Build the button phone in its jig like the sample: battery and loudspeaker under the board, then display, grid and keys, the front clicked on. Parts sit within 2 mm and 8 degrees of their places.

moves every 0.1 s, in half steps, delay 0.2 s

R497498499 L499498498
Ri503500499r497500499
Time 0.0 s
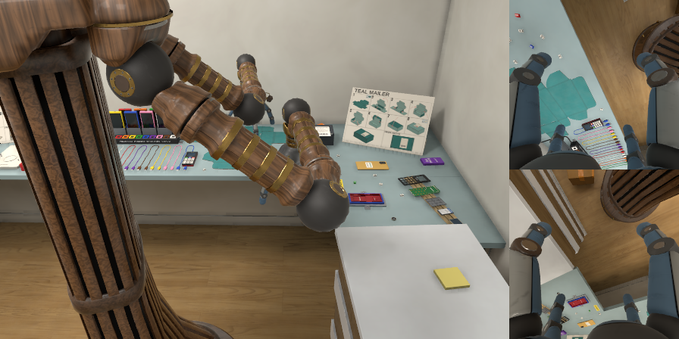C531 R524693526500600500471500596195t500390679i609500679m500609679r391500679e528629422 L484702678500600500529500404195t500610679i610500679m500390679r390500679e487639574

Ri513500494r487500494
Ri523500489r477500489
Ri526500486r474500486
Ri523500486r477500486
Ri516500488r484500488
hold
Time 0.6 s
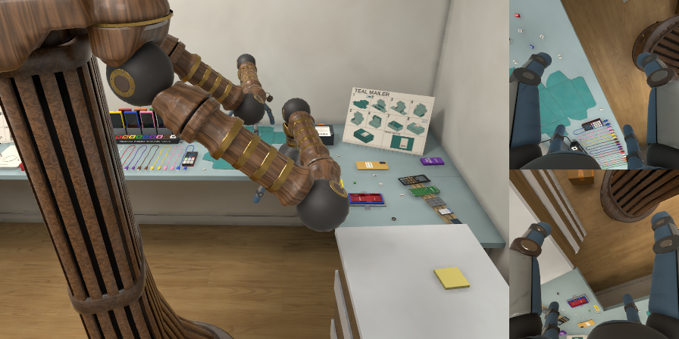C531 R524693526500600500471500596195t500390679i633500668m500609679r367500668e528629423 L485702678500600500529500404195t500610679i610500679m500390679r390500679e487639574

hold
Ri502500498r498500498
Re511486500
Re526464500
Re534450503
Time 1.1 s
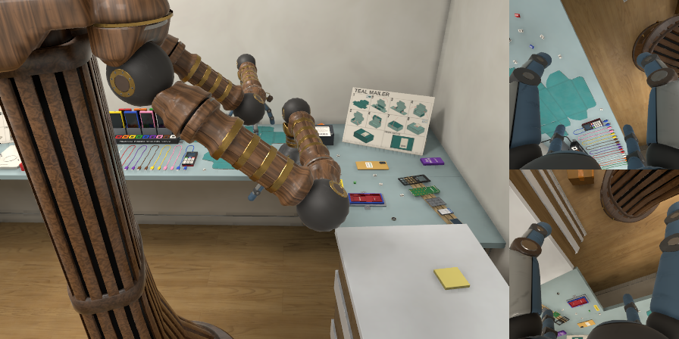C531 R524693526500600500471500596195t500390679i645500658m500609679r355500658e528629423 L485703678500600500529500404195t500610679i610500679m500390679r390500679e487639574

Re534446503
Re533446505
Re532446508
Re530446509
Re529442511
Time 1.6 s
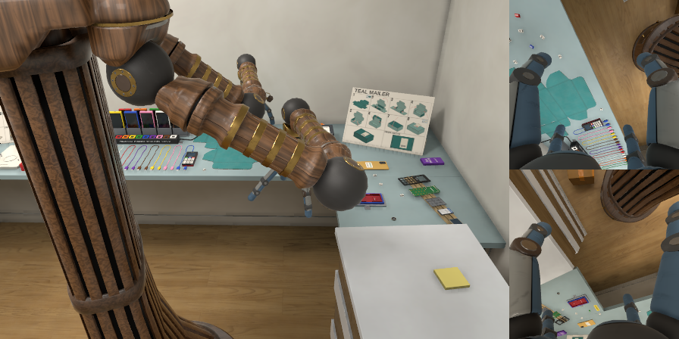C531 R524693526500600500471500596195t500390679i646500658m500609679r354500658e536617423 L485703678500600500529500404195t500610679i610500679m500390679r390500679e487639574

Re527444512
Re524446516
R499498498
hold
L497498497
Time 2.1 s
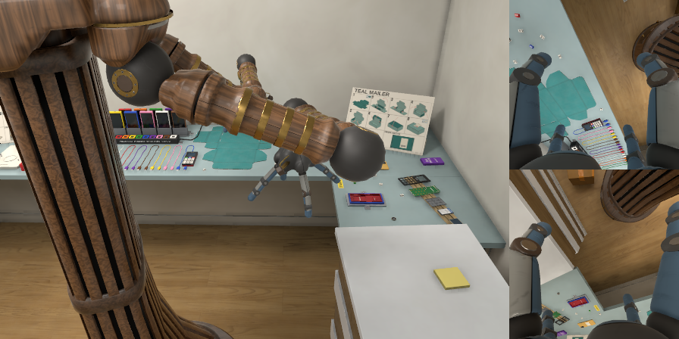C531 R524693526500600500471500596195t500390679i646500658m500609679r354500658e544602426 L485703678500600500529500404195t500610679i610500679m500390679r390500679e487639574

hold
hold
hold
R499500494t500505500m500495500 L482498495
R500500489500502500500t500511500m500490500 L463498490500498500500
R502500480500504500500t500512500m500489500 L432498479500494500500
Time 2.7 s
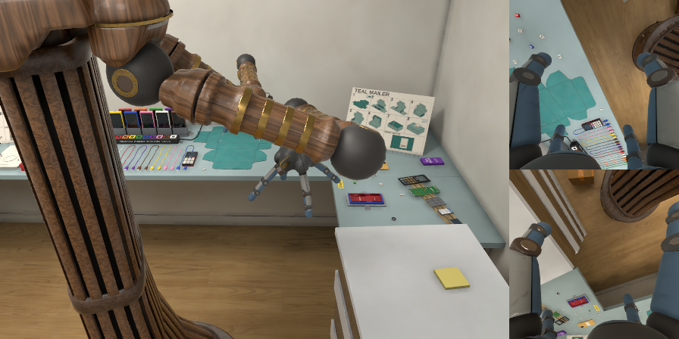C531 R524693526500600500471500596195t500390679i646500658m500609679r354500658e544601426 L484702678500600500529500404195t500610679i610500679m500390679r390500679e487639574

R503500472500506500500t500510500m500489500 L405498472500494500500
R507500462500506500500t500507500m500489500e496492465 L387498466500492500500e475526487
R510500454500508500500t500505500m500489500e492490458 L378498466500488500500e476524491
R513502444500510500500t500505500m500489500e488494447 L378498466500486500500e487512499
R514504437500512500500t500506500m500489500e484494437 L377500464498484501500e505496511
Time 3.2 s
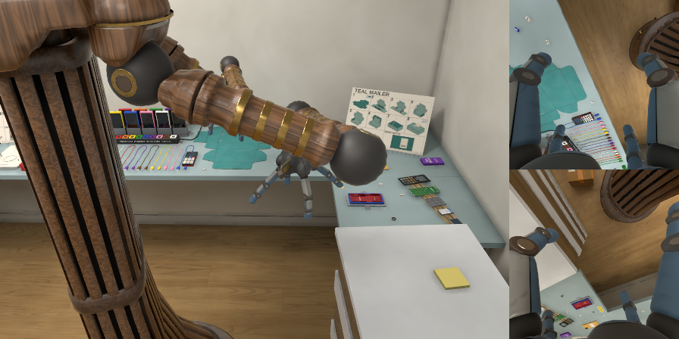C531 R525693521500600500475500597170t500405679i646500658m500594679r354500658e543600420 L464702672500600500533500406195t500610679i610500679m500390679r390500679e482645570

R518504427500514500500t500507500m500489500 L380500465498482501500e505494517
R520504417500516500500t500508500m500489500 L378500466498478501500e512484532
R523504407500518500500t500508500m500489500 L376500467498476501500e507486541
R522504401500520500500t500508500m500489500 L378500466499474503500e489502540
R523506398499520498500t500508500m500488500 L376500465499472503500e486502548
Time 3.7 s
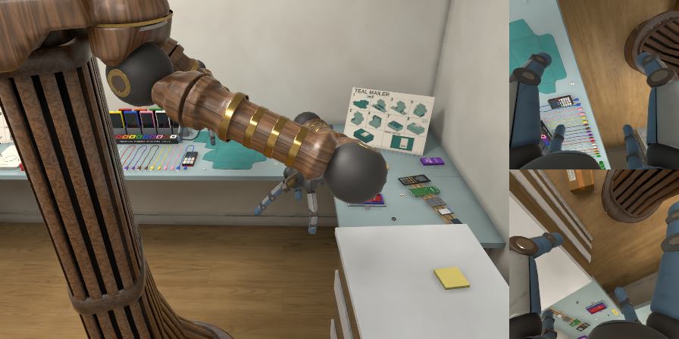C531 R530694502500600500487500599144t500415679i646500658m500578679r354500658e537598401 L431702663501600500548500412195t500610679i610500679m500390679r390500679e481645574

R524506400497520499500t500508500m500488500 L376498465498470501500e493488569
R523504407498518501500t500508500m500488500 L377500469500468500500e482492573
R522504416500516500500t500508500m500488500 L378502470499466503500e463508566
R518504427500514500500t500511500m500487500 L377502469499462503500
R515502435498514501500t500512500m500487499 L376504467501462502500
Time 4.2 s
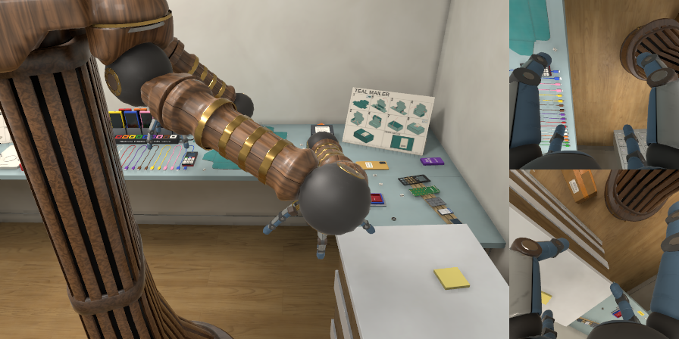C531 R537696475500600500506500600114t500427679i646500658m500561679r354500658e523593377 L397702654501600500570499429195t500610679i610500679m500390679r390500679e477644591

R512500442497512499500t500512500m500487494 L376518467501464502500
R510502452499510498500t500513500m500487489 L376534467500464500500
R508502464500506500500t500513500m500489487 L376556467500466500500
R505500472500504500500t500513496m500489489 L376574467499470503500
R505500481498504501500t500513490m500491494 L377586469501472502500
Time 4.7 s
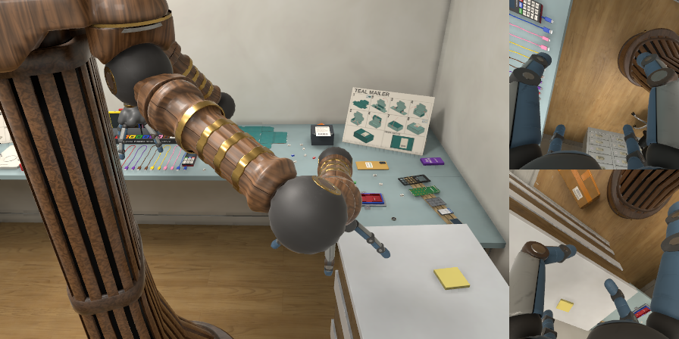C531 R542697458500600500518499598078t500444679i646500658m500541674r354500658e512590364 L364707645501600500590499457195t500610679i610500679m500390679r390500679e458650608

R501500488t500512487m500496497 L380592470501474502500e408526519
Rt500512488m500497499 L386586469502478504500e412524512
Rt500510494 L394574472502482504500e415522505
R499498498t500507499i497500503m500489494r503500503 L402562475502484504500e417518499
Rt500495504i501500500m500499500r499500500 L409552476503488503500e421512500
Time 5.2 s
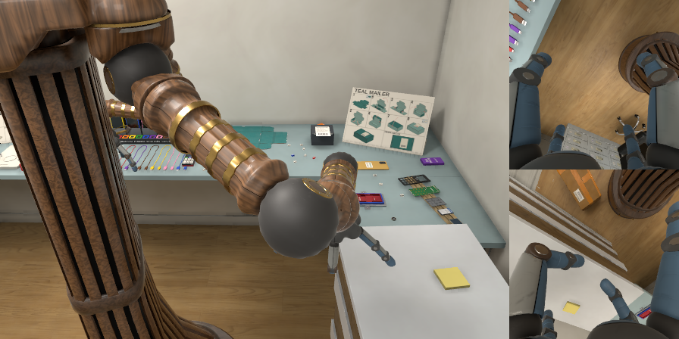C531 R543697453500600500520500598046t500465667i646500658m500530663r354500658e510589362 L331729636501600499598498482195t500610679i610500679m500390679r390500679e431658615

Rt500497499 L412546478503490503500e424508501
Rt500499497i501500499r499500499 L415538480502490504500e425504502
Rt500504496m500502501 L418532481501492502500e426498506
Rt500504498 L418530481502494504500e424492507
Rt500503499i502500498r498500498 L416526482502494504500e424488507
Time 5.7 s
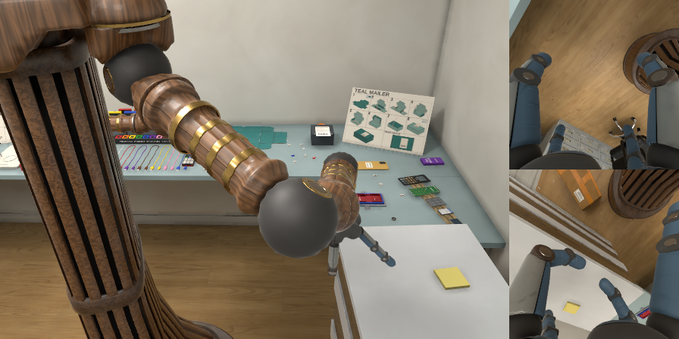C531 R543697453500600500520500598041t500467666i646500658m500527662r354500658e510589362 L308743629501600500600499494195t500610679i610500679m500390679r390500679e407661616

Rt500502500 L418522483502494504500e423484509
L425518483501496502500e427478517
R497500499 L441512489501498502500e441480515
L458508494e464488507
L480502500e487494501
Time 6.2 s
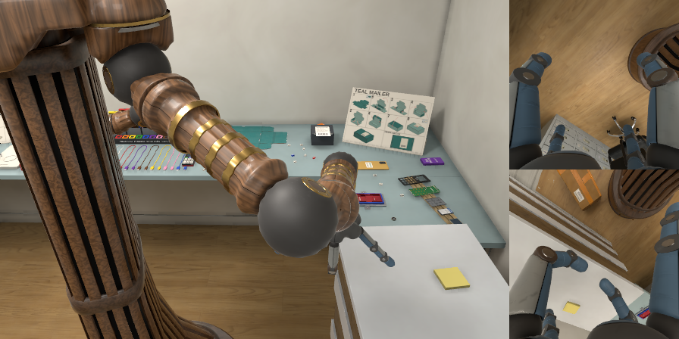C531 R543697453500600500520500598037t500472663i644500659m500528663r356500659e510589362 L284751623502600500600498501195t500610679i610500679m500390679r390500679e384657619

hold
L499500503501500502500
hold
hold
hold
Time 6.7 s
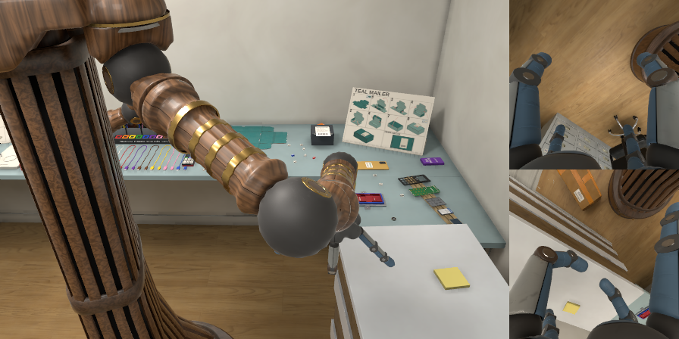C531 R543697453500600500520500598037t500472663i644500659m500528663r356500659e510589362 L279752622500600500600500502195t500610679i610500679m500390679r390500679e379655620

R495498498
L497500499
R497498499
hold
hold
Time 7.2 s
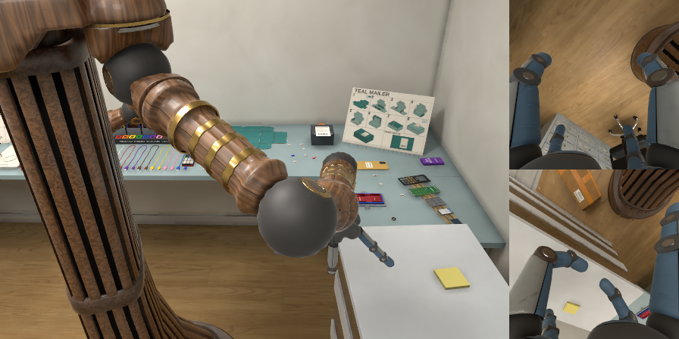C531 R543697453500600500520500598037t500472663i644500659m500528663r356500659e510589362 L279752622500600500600500502195t500610679i610500679m500390679r390500679e379655620

hold
B503501503
B508505509
B516509517
B524514525
B531518532
B537523539
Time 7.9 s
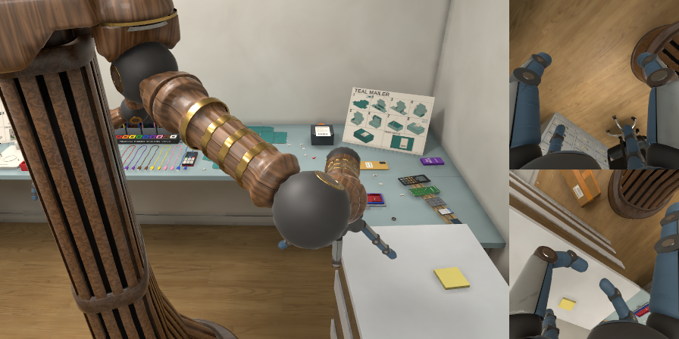C531 R547697461500600500517500599037t500472663i644500659m500528663r356500659e516589367 L277752621501600501600499505195t500610679i610500679m500390679r390500679e378655622

B543526545
B548529550
B551531554
B553533558
B555535560
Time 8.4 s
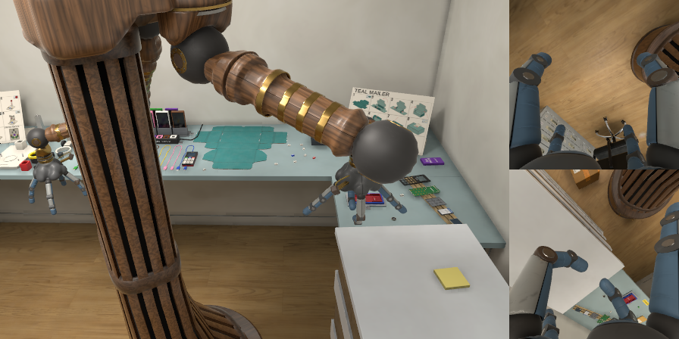C531 R567697501500600500502500600037t500472663i644500659m500528663r356500659e551589406 L276751620500600500598500520195t500610679i610500679m500390679r390500679e375655636

B557536561
B557536561
B556535560
B554534558
B551532555
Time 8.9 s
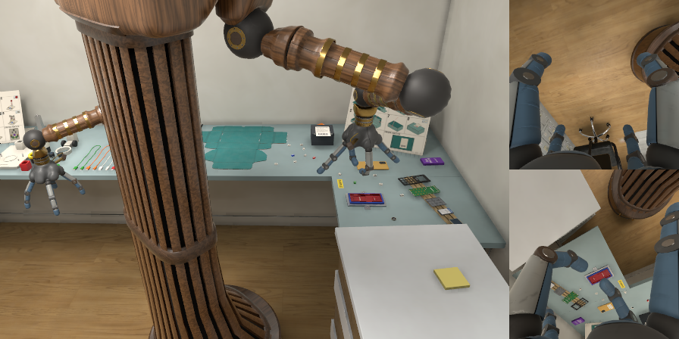C531 R585697574500600500477500597037t500472663i644500659m500528663r356500659e590589470 L274751616500600500590500544195t500610679i610500679m500390679r390500679e366655654

B547529551
R498498495502502499500 B542525546
B537522540
B531518533
R500498496 B524514525
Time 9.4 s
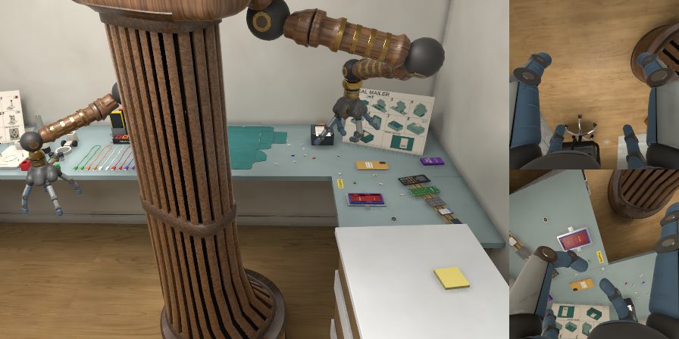C531 R586697627500600500460500592037t500472663i644500659m500528663r356500659e612589533 L272752613500600500581500559195t500610679i610500679m500390679r390500679e355655668

B517510518
B509506510
hold
hold
hold
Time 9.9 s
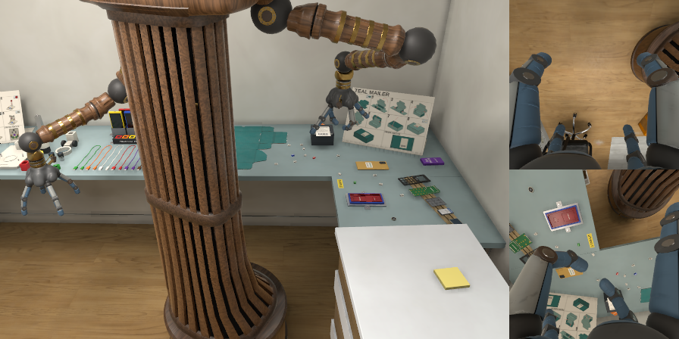C531 R582697654500600500453500588037t500472663i644500659m500528663r356500659e617589562 L272752611500600500575500566195t500610679i610500679m500390679r390500679e349655674

hold
hold
hold
hold
hold
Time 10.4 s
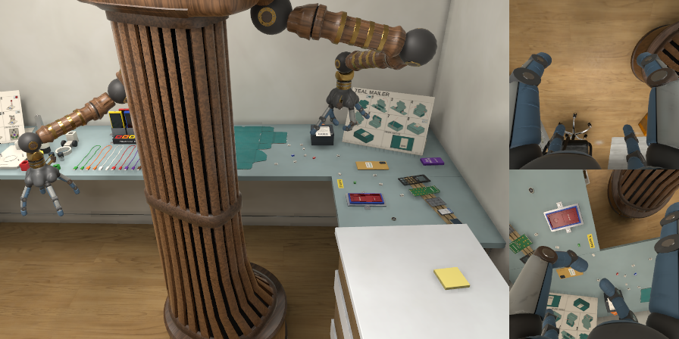C531 R583697652500600500453500588037t500472663i644500659m500528663r356500659e617589561 L272752611500600500575500566195t500610679i610500679m500390679r390500679e349655674

hold
hold
R499504498 L499504498
R500514500e500514500 L500514500e501514502
R499524498e500526500 L500526500e501528502
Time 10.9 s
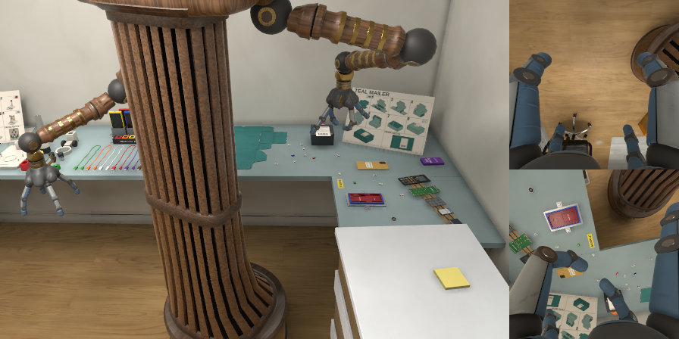C531 R583697653500600500453500588037t500472663i644500659m500528663r356500659e617589562 L272752611500600500575500566195t500610679i610500679m500390679r390500679e349655674

R499534498e500536500 L499536498e500538500
R499542498e500542500 L499542498e499540498
R499552498e498548501 L499552498e500542496
R499546498e498546501 L499548498e501542497
R498538496e500540500 L499540498e500542500
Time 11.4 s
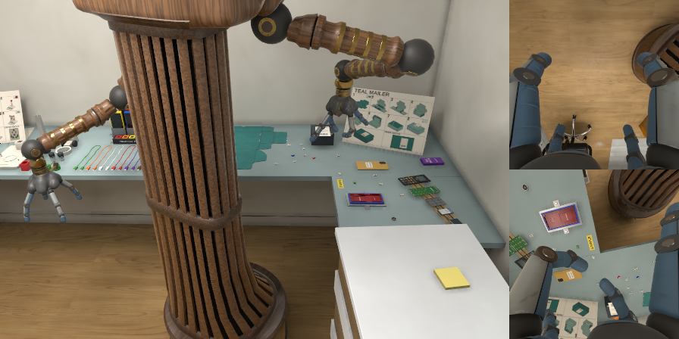C531 R583705653500600500453500588037t500472663i644500659m500528663r356500659e617597562 L272760611500600500575500566195t500610679i610500679m500390679r390500679e349662674

R499538498e500538500 L499538498e501542502
R499540498e500542500 L499542498e500542500
R499540498e500542500 L499542498e500542500
R499540498e500542500 L499542498e500542500
R499542498e500542500 L499542498e500542500
